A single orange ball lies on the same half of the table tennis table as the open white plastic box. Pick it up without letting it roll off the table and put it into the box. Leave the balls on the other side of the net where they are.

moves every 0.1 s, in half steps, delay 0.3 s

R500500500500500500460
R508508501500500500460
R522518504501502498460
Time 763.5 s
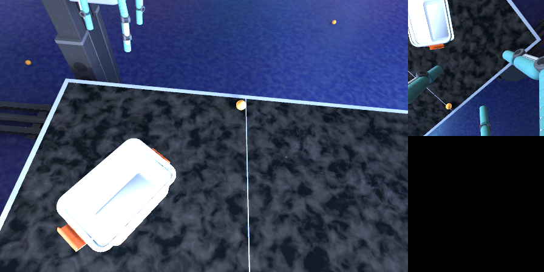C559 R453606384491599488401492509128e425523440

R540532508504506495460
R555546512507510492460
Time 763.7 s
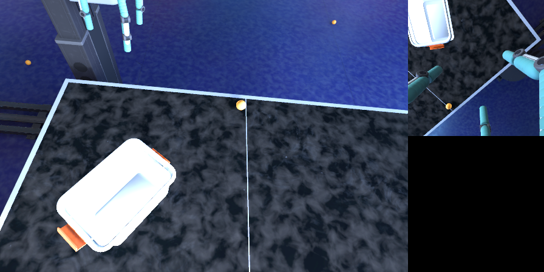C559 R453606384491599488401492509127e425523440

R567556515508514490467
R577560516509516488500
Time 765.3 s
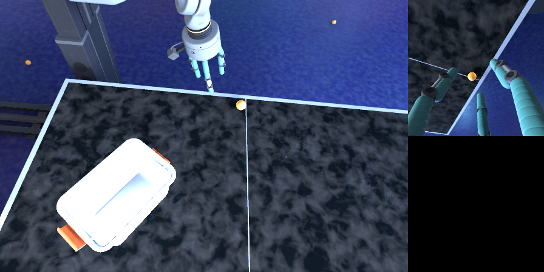C559 R516655396523597510414515549077e464544419

R567570515508516486500
R557566513507514488500
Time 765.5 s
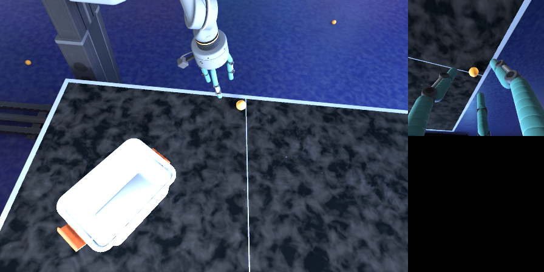C559 R525663398528595513418517555077e470550416

R541556509506512489500
R529542507504508491500
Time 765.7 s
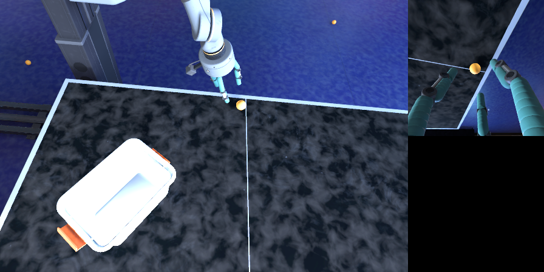C559 R533671400533593514422519560077e475558415

R518530503
R513518500
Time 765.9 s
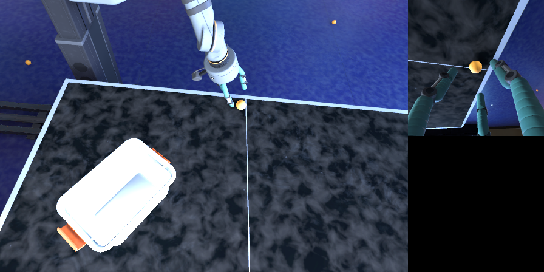C559 R538678401537592515426520564077e479565414

R508510501
hold
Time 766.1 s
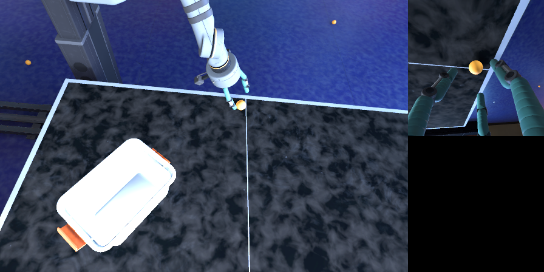C559 R541682402540590515428521566077e480570413

hold
hold
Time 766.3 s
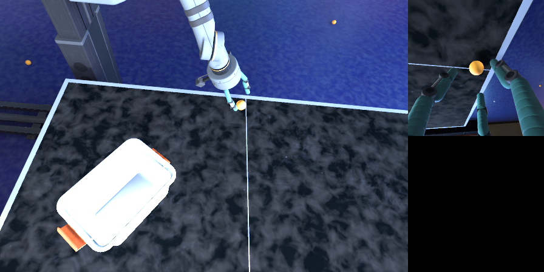C559 R542684402541590515428522566077e481572413

hold
R511520504
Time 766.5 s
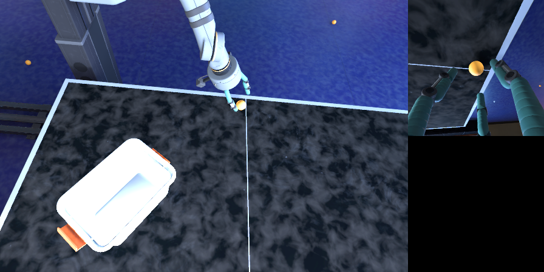C559 R542684402541590514428522566077e482573413

R521540508500502500488
R526550510
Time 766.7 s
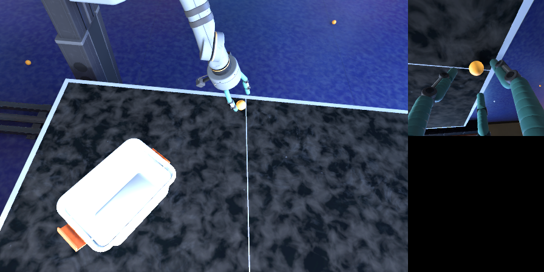C559 R542684402541590514428522566077e481573413

R523546507501502498478
R517536506501500498500
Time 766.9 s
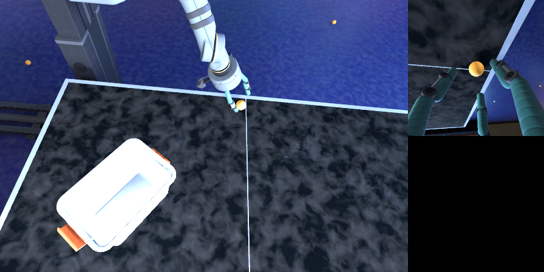C559 R543687403541590515428522566077e482574413

R511526504500500500484
R509518504
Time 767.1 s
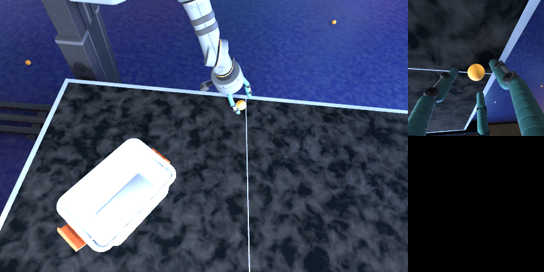C559 R547694404541590515429521567065e486582414

R506510502
R503504499
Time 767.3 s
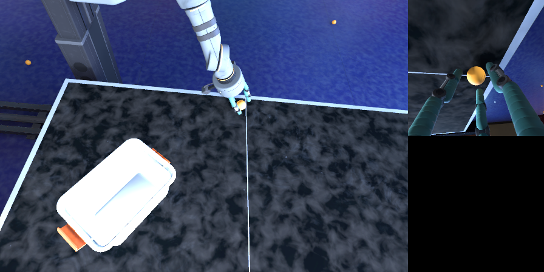C559 R548696404541590515429521567052e486584414

hold
R500500500
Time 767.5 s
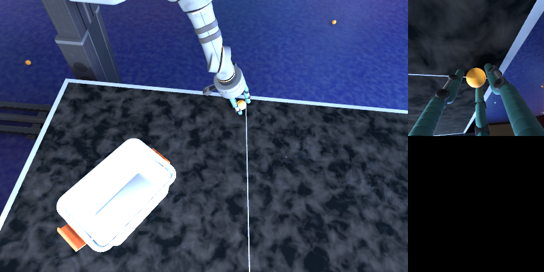C559 R549698405541590515429521567049e488586414

R499500502500500500485
hold
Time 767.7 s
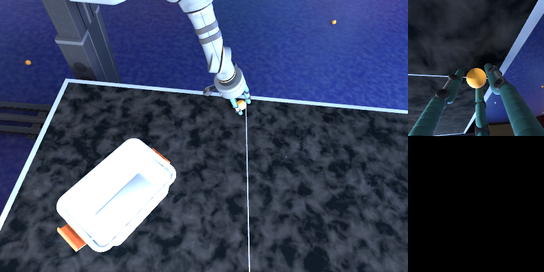C559 R549698404541590515429521567049e488586414

hold
hold
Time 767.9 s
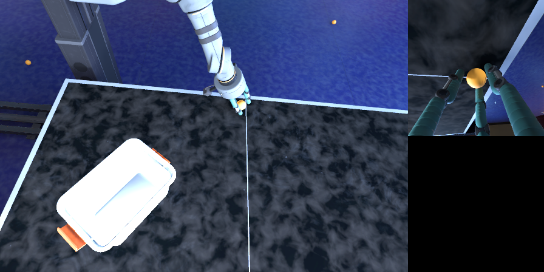C559 R549698404541590515429521567049e488586414

hold
hold
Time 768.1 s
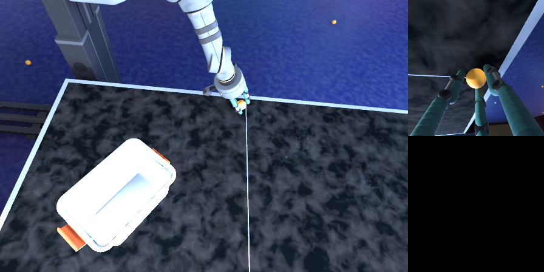C559 R549698404541590515429521567040e488586414

R500500500500500500495
hold
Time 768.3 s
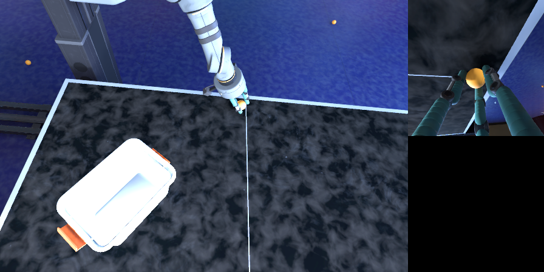C559 R549698404541590515429521567038e488586414

hold
hold
hold
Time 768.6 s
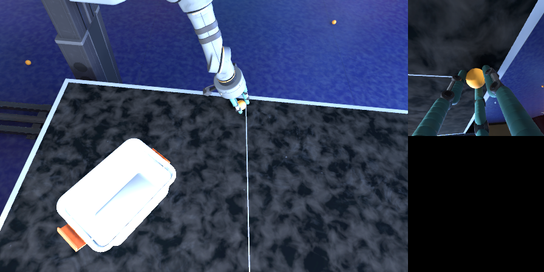C559 R549698404541590515429521567038e488586414

R496482494
R489462489
R476442478
R463430467
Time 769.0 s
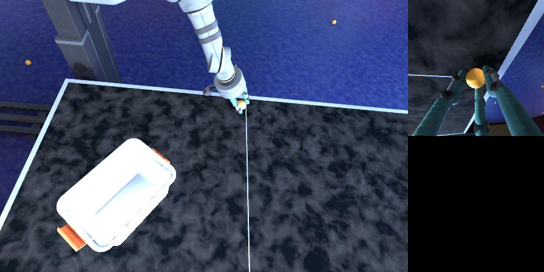C559 R549698404541590515429521567038e488586414

R450424456
R441426448
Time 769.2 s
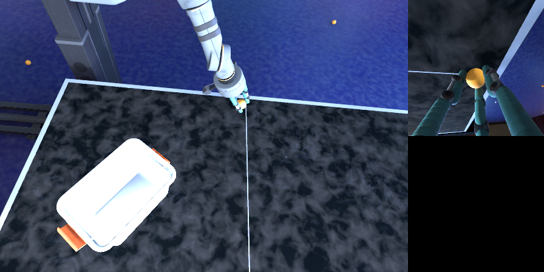C559 R548694403541590514429522567038e486583414

R433432439496502505500
R428438435489504511500
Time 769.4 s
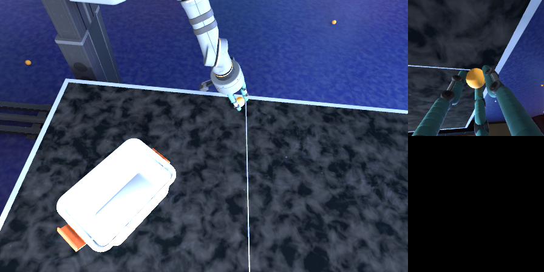C559 R544687400541590514429522567038e483576412

R427446434486504514500
R425452431485504516500
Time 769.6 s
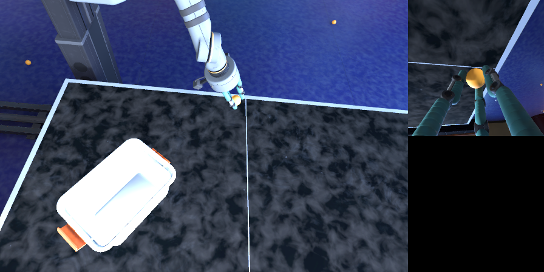C559 R538679395541590514429522567038e477569410

R422456428485504518500
R421460425485506518500
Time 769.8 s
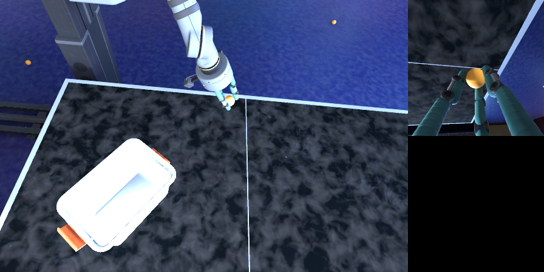C559 R530672388539592510430522567038e472562409

R419464425483506517500
R417468424483506517500
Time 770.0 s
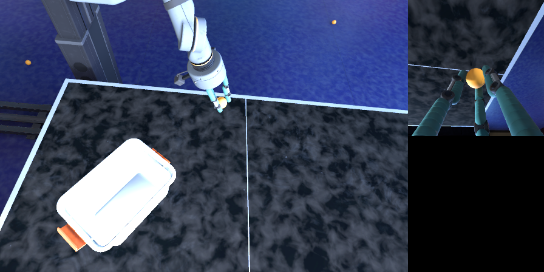C559 R520665379533594503429522567038e466555408

R417472424483506517500
R416476421483506517500
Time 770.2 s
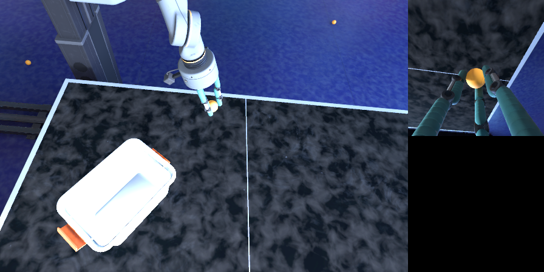C559 R514662373528596499429522567038e464553408

R416480421484506515500
R416484421484506515500
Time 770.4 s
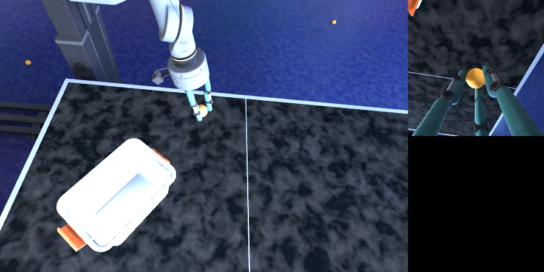C559 R505658365523597493429522568038e460550407

R414488421483506517500
R414492421483506517500
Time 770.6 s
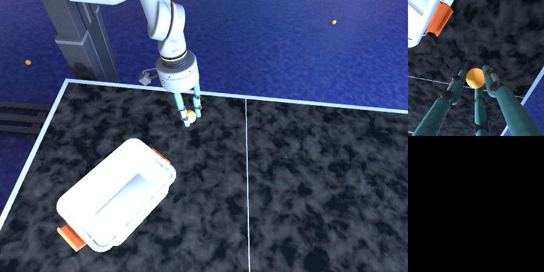C559 R496655357517598486430522568038e457549406

R414496421483506517500
R416500421484504515500
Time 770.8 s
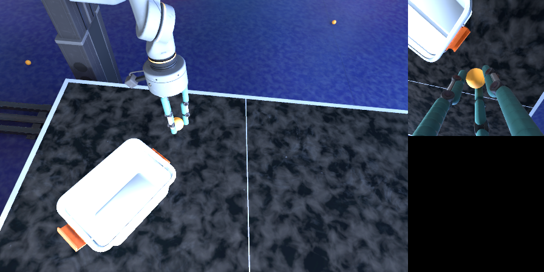C559 R484653347510597479430522568038e452548404

R424506429486504514500
R435510439487504512500
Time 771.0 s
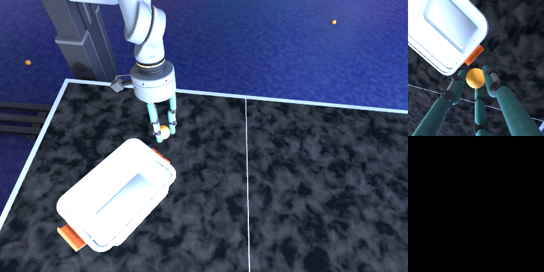C559 R477653341505597475430521568038e451549403

R451510454490504509500
R467508468493502506500
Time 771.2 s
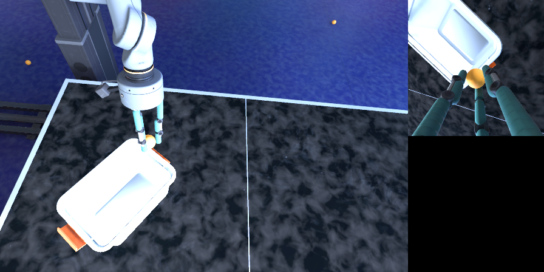C559 R468652332499595470430521568038e448550400

R483506483
hold
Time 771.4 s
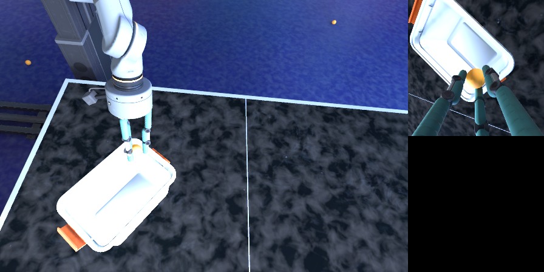C559 R460653326494594466430521568038e446553397

hold
hold
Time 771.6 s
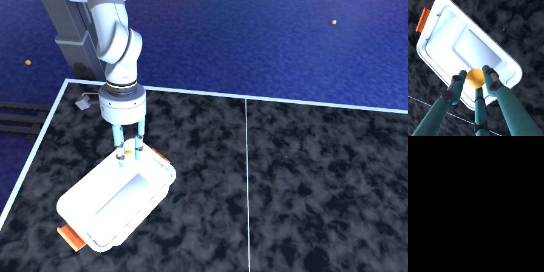C559 R457654322492593464430521569038e445554396

R500500500
R499504497
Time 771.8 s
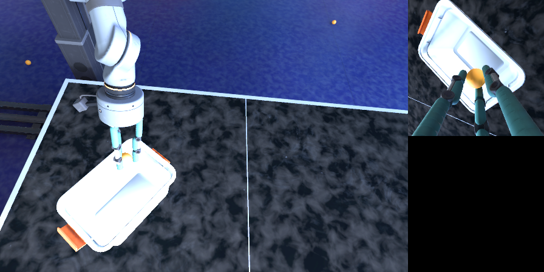C559 R456655321492593463430521568038e445555395

R498520493
R496540483
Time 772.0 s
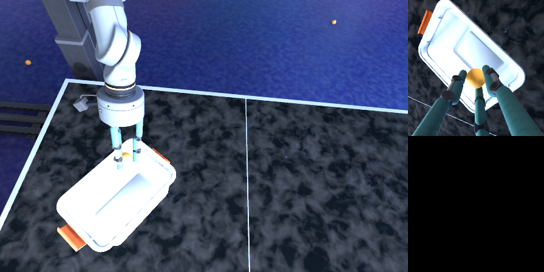C559 R456655322492593463430521568038e445555395

R493564472
R492582465498500499500
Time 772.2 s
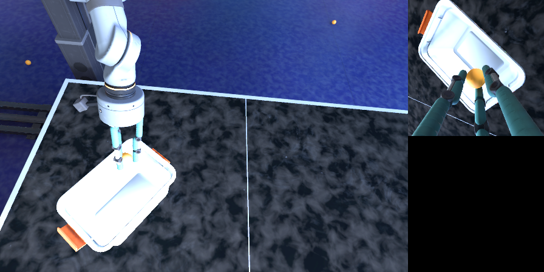C559 R456655321492593463430521568038e445555395

R491596460
R491598460
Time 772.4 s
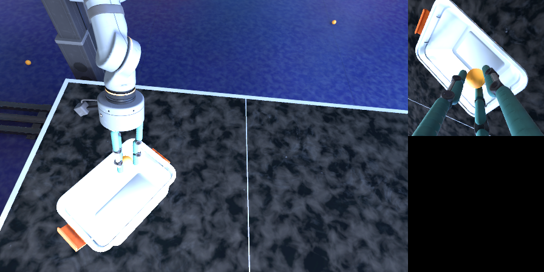C559 R455661319491593464430520569038e445562391

R493590463
R493576467
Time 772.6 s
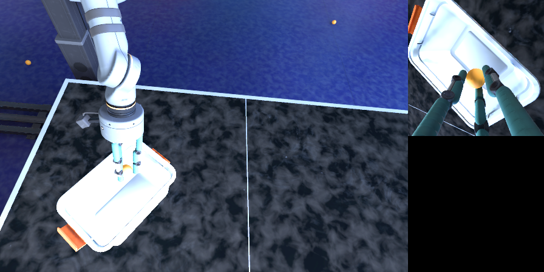C559 R455668316491593464430520569038e446566389

R495560474
R498548478
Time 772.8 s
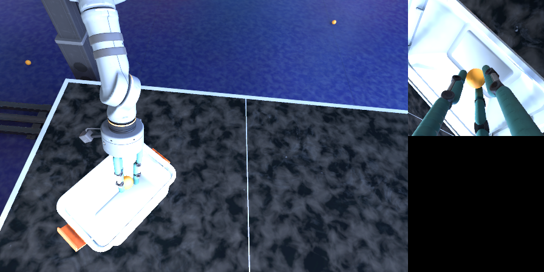C559 R454678312491593464430520569038e445577386

R498536482
R499528487
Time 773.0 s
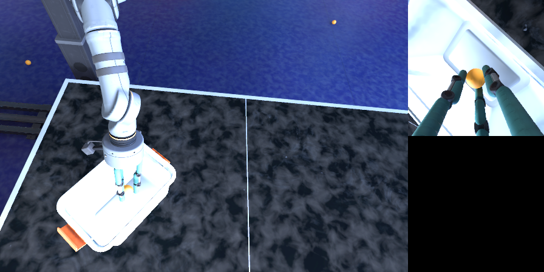C559 R453687309491593464430520569038e445587384

R501520492
R500512496
